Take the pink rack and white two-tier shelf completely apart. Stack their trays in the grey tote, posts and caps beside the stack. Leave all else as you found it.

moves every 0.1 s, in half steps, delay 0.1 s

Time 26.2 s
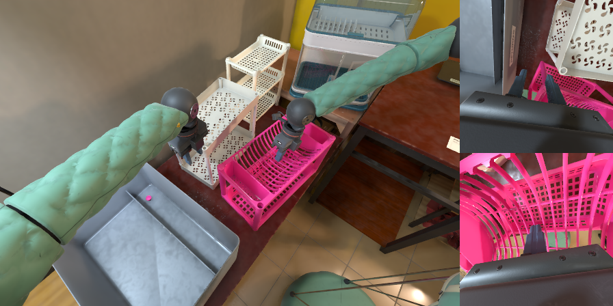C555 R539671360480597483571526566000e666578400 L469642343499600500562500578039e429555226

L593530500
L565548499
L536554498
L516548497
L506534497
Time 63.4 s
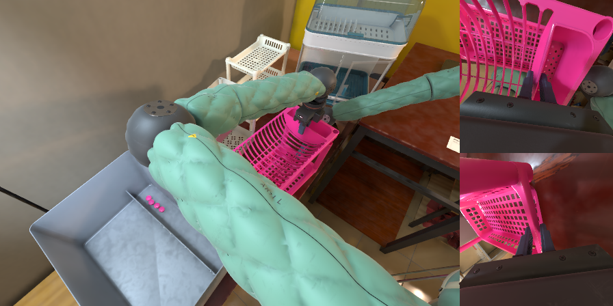C555 R573713390458583462561556556016e702601390 L563654382501600500573499568015e469566302

L451424474498492502500
L426438460498488502500
L408456451498480500500e442480435
L404470450498474500500e443482429
L399478449498470500500
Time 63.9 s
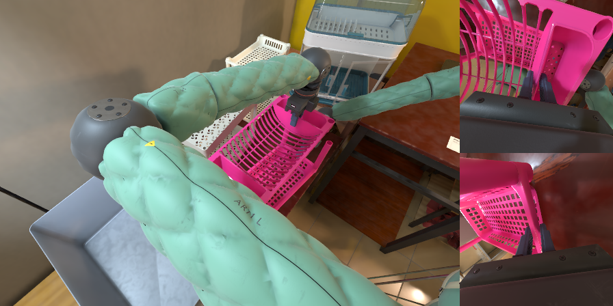C555 R573713390458583462561556556016e702601390 L548637374501600500566500575015e457556289

L403484448498470502500
L404488450496472503500
L401492449496472501500
L401494449498470500500e459500420
L401494449498470502500e464494421
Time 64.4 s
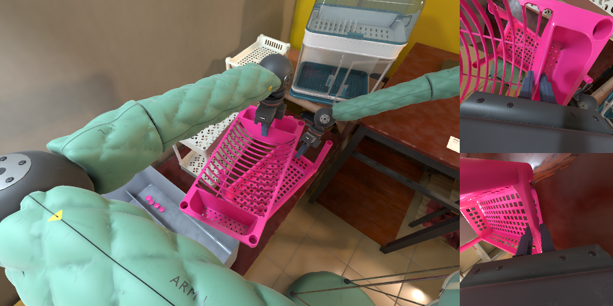C555 R573713390458583462561556556016e702601389 L521633361501600499542500591015e442554265

L399492447496470503500e467500420
L401494447496470501500e472504422
L401494447498470500500e476504421
L399490449498472500500e478500421
L399494447496470501500e483506426
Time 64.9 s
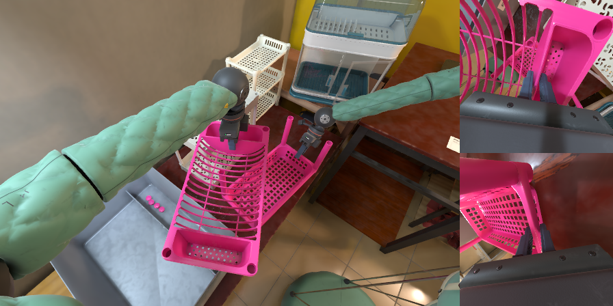C555 R573713390458583462561556556016e702602389 L494632347501600499514500599015e432552239

L401494449496470501500e485502428
L405496448498470500500e490506435
L404490450498470500500e493502436
L403494448496470501500e493504440
L404492450496472501500e498504445
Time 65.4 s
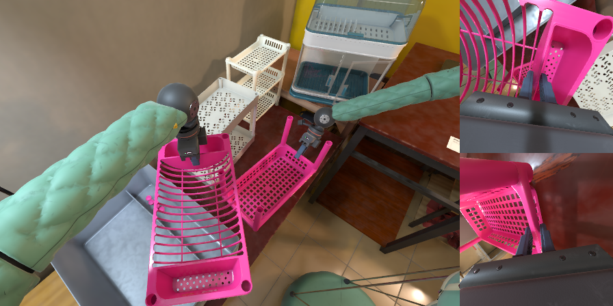C555 R572713390459583462561556556016e702602390 L467632333502600499485501599015e428553214

L402492451498470500500e498500445
L404496450498470500500e500510453
L404488450498470500500e501504459
L405494448496470501500e504504463
L406494450498470500500e503502469
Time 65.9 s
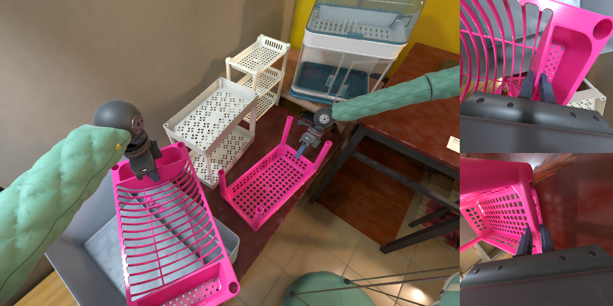C555 R572713390459583462561556556016e701601389 L439631320502600499458502591015e428553195

L408494451498470500500
L404494450498470500500
L406504450496472501500
L404508450498472500500
L408514453498474500500e501506496
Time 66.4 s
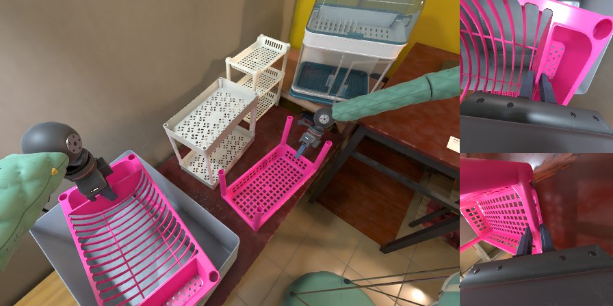C555 R572713390459583462561556556016e702602389 L412631306503600498434503575015e430555182

L412528453498478500500e500504502
L426538460498484500500
L453544474
L477542486498496498500
L495522497
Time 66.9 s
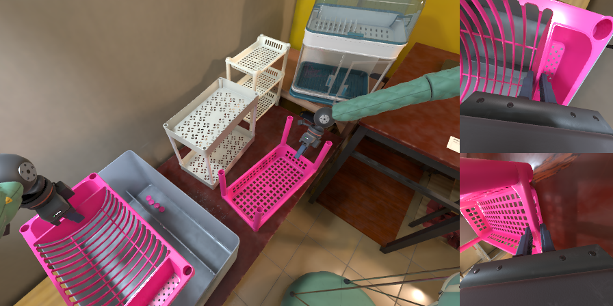C555 R572713390459583462561556556016e702602389 L391641295503600498422503562015e430557178

L504504499
L506494499
hold
hold
hold
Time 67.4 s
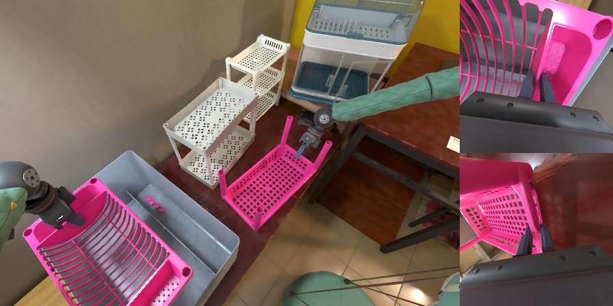C555 R572713390459583462561556556016e702602389 L390645294503600498421503561015e430558179

L504494501
L507494503
hold
hold
hold
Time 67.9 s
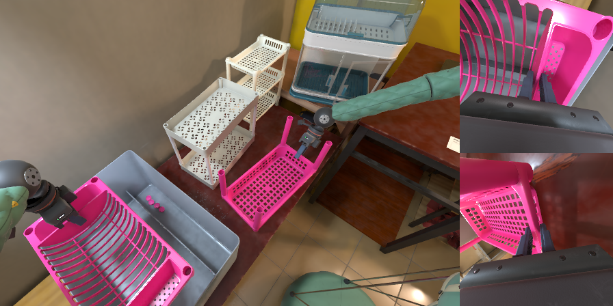C555 R572713390459583462561556556016e702602389 L390645295503600498421503561015e430558179

L504514499
L504538499500502498500
L504566501
L502588502500502498500e495522541
L502602500e496526545
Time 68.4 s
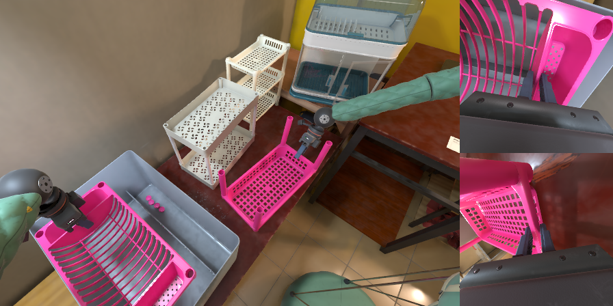C555 R572713390459583462561556556016e702602389 L390656295503600499422503562015e430560181

L502602498e495534552
L504602499500500500500e496536556
L504604497e498540555
L504600499e499544561
L504604497e501550563
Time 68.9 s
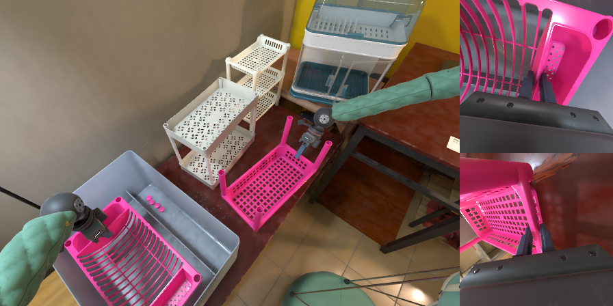C555 R572713390459583462561556556016e702602389 L390686295503600499422503562014e429568190

L502598498e503550562
L502592498
L502570498
L504548497
L504530497
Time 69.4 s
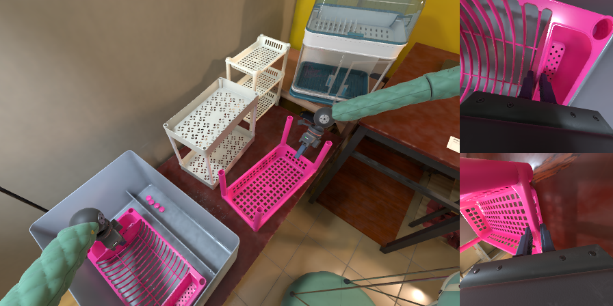C555 R572713390459583462561556556016e702601389 L390711295503600499422503562014e430579201

L504526499
L504512499
hold
hold
L502496498500500500524
hold
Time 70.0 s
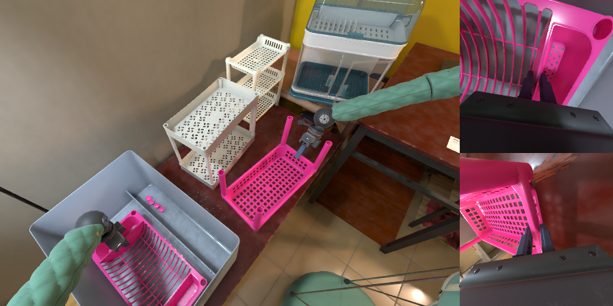C555 R572713390459583462561556556016e702601389 L390716295503600499422503563014e430582204

hold
hold
L504492499
L502474500
L500452500
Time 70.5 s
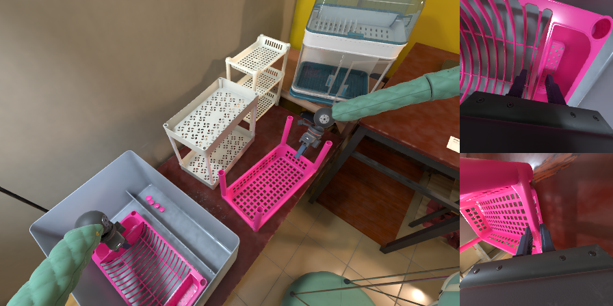C555 R572713390459583462561556556016e702602389 L390715295503600499422503563038e430582204

L500424500
L502404498500502502500e495462481
L500390498500504502500e494458479
L500388500500506500500e496462480
L498386500500510502500e497468482
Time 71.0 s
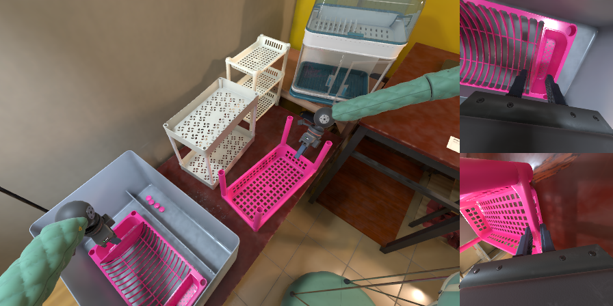C555 R572713390459583462561556556016e702602389 L389692295502600499423502564038e429573195

L498390502500514502500e499468484
L503388504499518504500e500472486
L511390506499520504500e500474490
L525398516499520504500e498476502
L539402526499522504500e497472509
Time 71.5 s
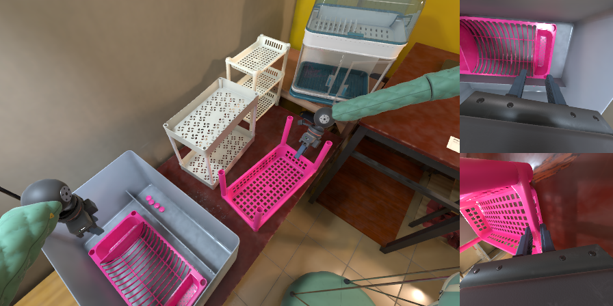C555 R572713390459583462561556556016e702602389 L390663297499600499434500575038e429563185

L557414536501522504500
L571428542501520504500
L580444549499520504500
L587458554498522502500
L589470555499520504500
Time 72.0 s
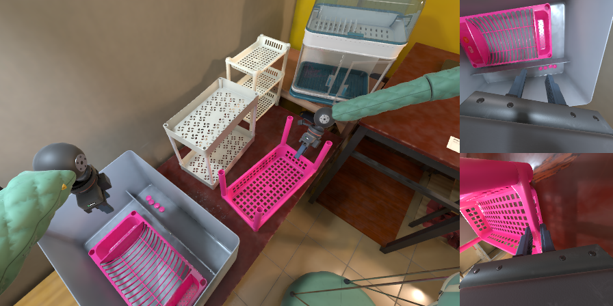C555 R572713390459583462561556556016e702602389 L407645308494600499450498587038e429557185

L593480554501520504500e495494564
L595486556501522504500e495494572
L593490554501522504500e497494574
L593494554501520504500
L593494556499520504500
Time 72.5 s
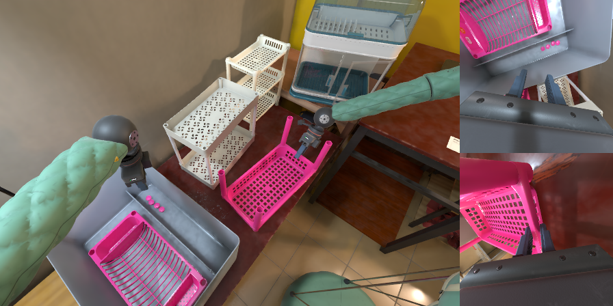C555 R572713390459583462561556556016e702602389 L432641323490600501469496595038e428555198

L596494558499522504500
L593494554501520504500e506498588
L593492554501520504500e508496592
L593492554501520504500e510498592
L595492556501522504500e513502595
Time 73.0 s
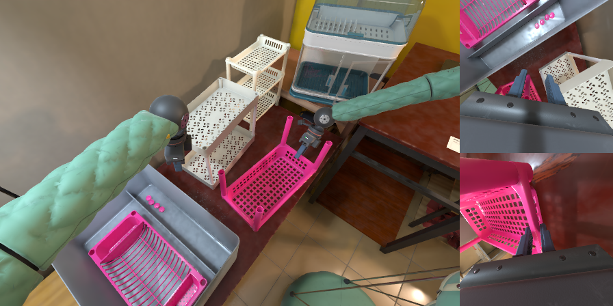C555 R572713390459583462561556556016e702602390 L456640339487599503488496599038e428554218

Re491510497 L593494554501522504500e518500598
L595496556499522504500e523498604
L591494555499520504500
L594492558501520504500
L593496554501520504500
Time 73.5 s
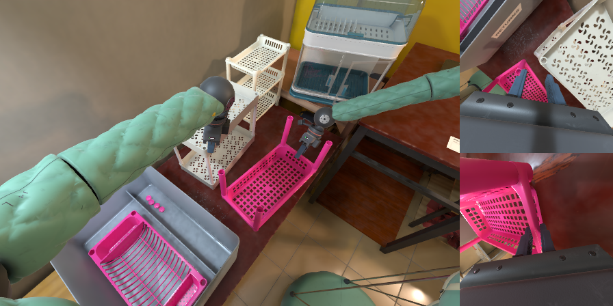C555 R572713390459583462561556556016e702601389 L481639355483598505508496600038e433552241

L591494553501522504500e538500597
L591494553501522504500e542498596
L593492556501520504500e549502601
L591494555501520504500e549506595
L591494555501522504500e556506596
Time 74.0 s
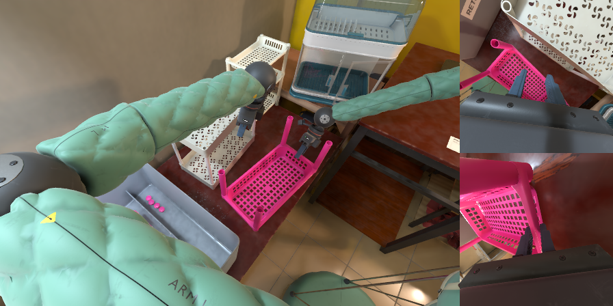C555 R573713390459583462561556556016e702602389 L506638371481598509528497596038e442552266

L593496553501522504500e559506593
L593494554500520502500
L591496553500520502500
L589502555501520504500
L587508556501522504500
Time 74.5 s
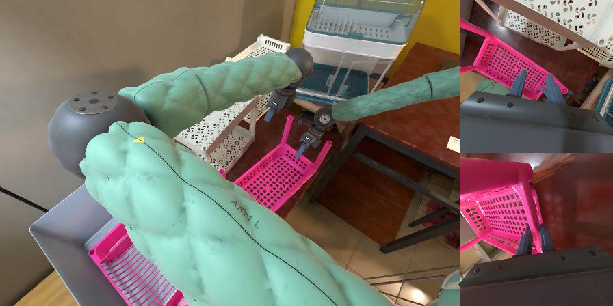C555 R573713391459583462561556556016e702602389 L532638387479597512546499589038e457551289

L587516554501520504500
L583524554501518504500
L574542552502514502500
L561558544502510502500
L536572532500508502500
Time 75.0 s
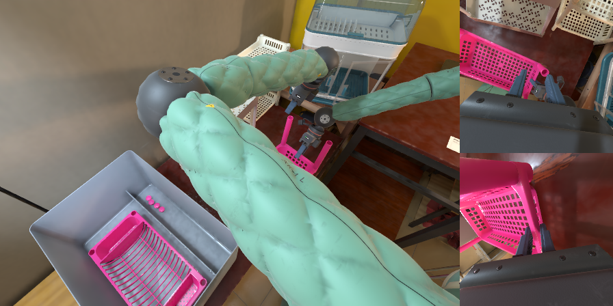C555 R573713391459583462561556556016e702602390 L554647403479596516560500580038e476556309

L516580522
L500574510
L494560503
L494550501
L496542499
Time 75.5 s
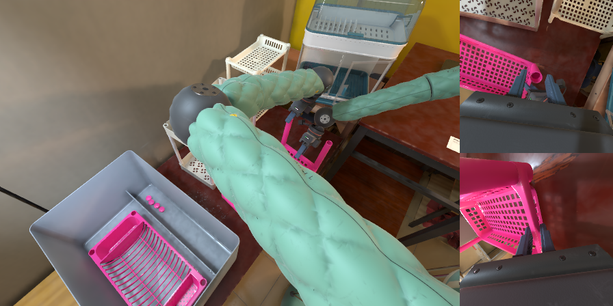C555 R573713391459583462561556556016e702602389 L557666408478596516562501578038e484568314

L496522499
L498504498
hold
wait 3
L497496494
L495498493
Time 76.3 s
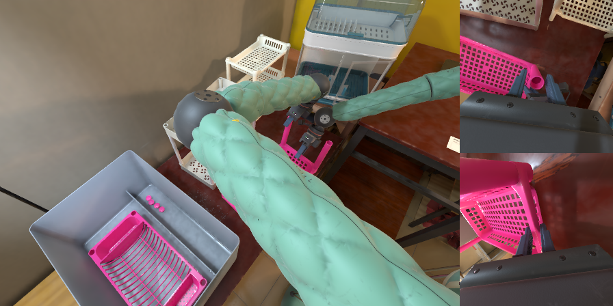C555 R573713391459583462561556556016e702602389 L556671408478596516562501578038e485572315

hold
hold
L502496498
L502496498500500500462
hold
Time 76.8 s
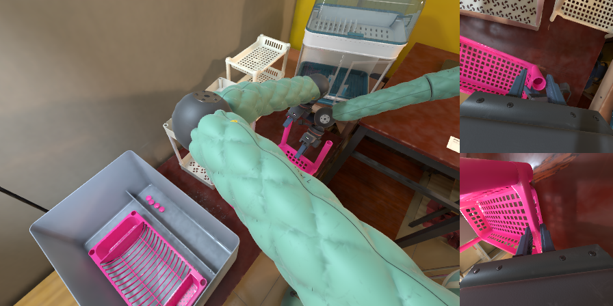C555 R573713390459583462561556556016e702602389 L556671408478596516562501578038e485572314

L502498498
hold
hold
L499490496
L501478496
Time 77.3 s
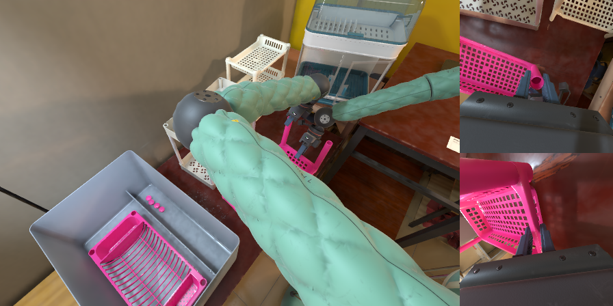C555 R573713390459583462561556556016e702602389 L556671408478596516562501578023e485572314

L501466496
L501458496
L497448492
L490432488e489466494
L474424470497500496500e473460483
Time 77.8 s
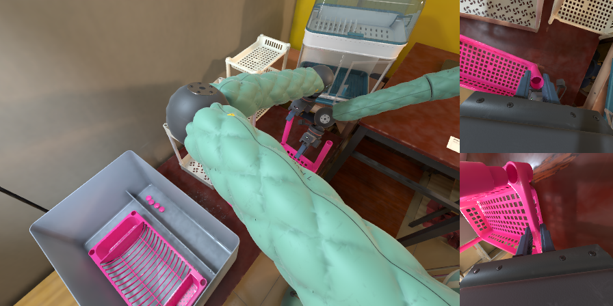C555 R573713391458583462561556556016e702602389 L556661407478596516562501578023e483567314

L458426449495500493500
L443434433492500489500
L436442424490500488500
L435456418487500486500
L432460417487500486500
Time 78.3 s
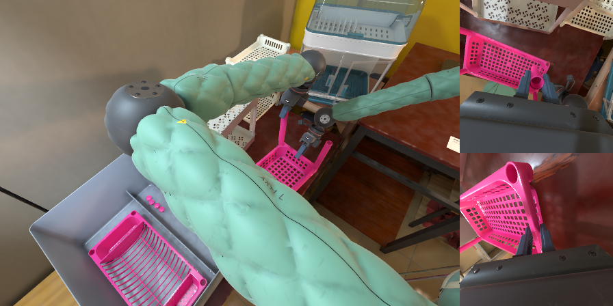C555 R573713390458583462561556556016e702602389 L543644392486599510563500578023e467556300

L433466419487500486500
L430468415487500486500
L430470413487500486500
L430472413487498486500e446496414
L430472415489498486500
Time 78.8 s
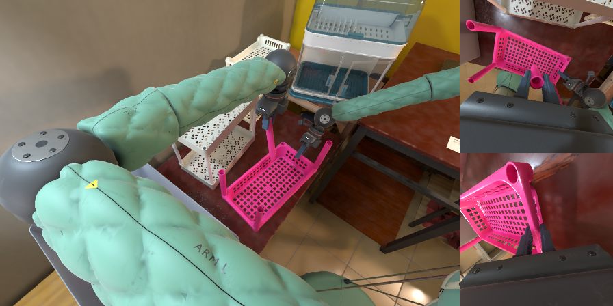C555 R573713390458583462561556556016e702602389 L525635370500600500563500578023e448554276

L428472413489500486500
L430472413488500488500
L430470415488500488500
Re486508502 L432472417487500486500e470500412
L430472415487500486500e471498408
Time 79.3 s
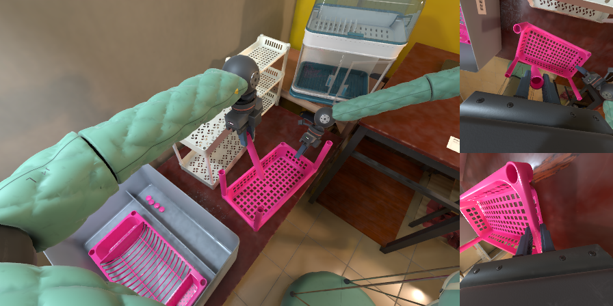C555 R573713390458583462561556556016e702602389 L506628347512599490562500578023e435553249

L430470415487500486500e478502410
L430470417488500488500e481502414
L430474417488500488500e485506413
L430472417489500486500e489502415
L432486415489500486500e494508422
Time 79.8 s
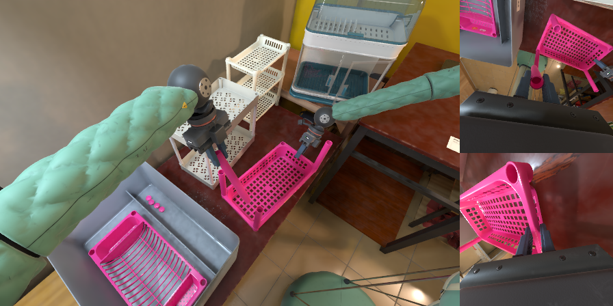C555 R572713390459583462561556556016e702601389 L487621324525595480562501578023e429551220

L430488415490500488500
L430508417490500492500
L433522423493500493500
L443546433
L456566447e503518469
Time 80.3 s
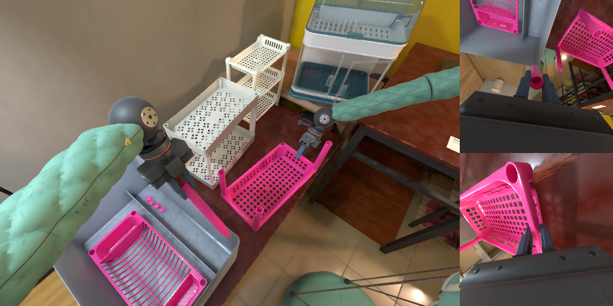C555 R572713390458583462561556556016e702602389 L468623302534590473562500578023e428555195

L471584464e501518494
L484598478
L494606491
L500606498
L502608498e498532545
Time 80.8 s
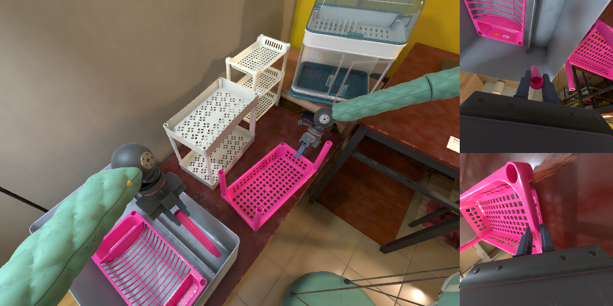C555 R572713390459583462561556556016e702602389 L462649295534590472562501578023e429561189

L502604498500500500500
L502584500
L504564497
L502534498
hold
